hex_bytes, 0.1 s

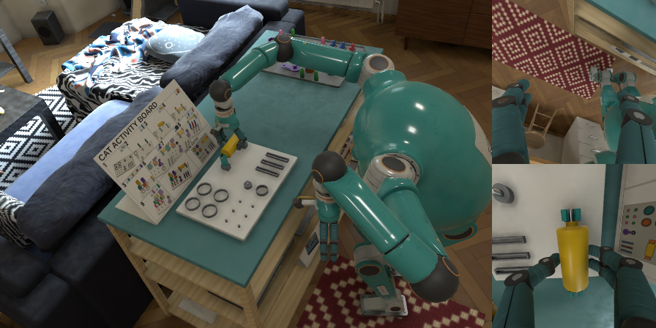R -201 1041 1091, -1 100 -1, -86 0 51, 36, tips 0 -27 145, 12 26 147, -12 27 146. L 76 916 614, 0 100 0, 14 0 99, 126, tips 0 75 145, 12 -74 147, -12 -74 147. Base. Camera 1923, -11 72 69, 99 14 0

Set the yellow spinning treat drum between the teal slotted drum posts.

7FF80181F800800800D3E800800800800800800800800800800800800800800800000800800800800800800800800800800800800
